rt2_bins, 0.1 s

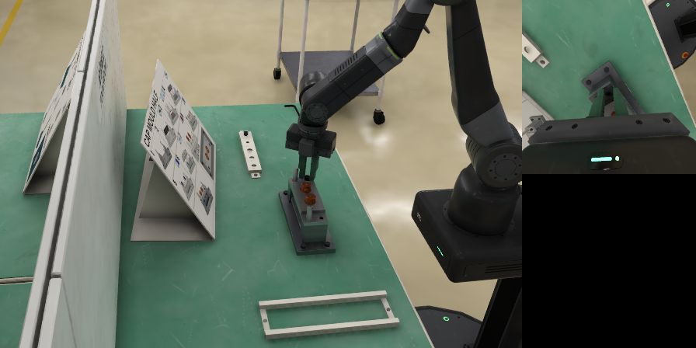R 447 -154 91, 0 0 -100, -86 51 0, 15. Base. Camera 797 1026 917, -16 -81 -56, -99 17 4

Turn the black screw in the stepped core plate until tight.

0 128 128 130 128 128 128 219 128 128 128
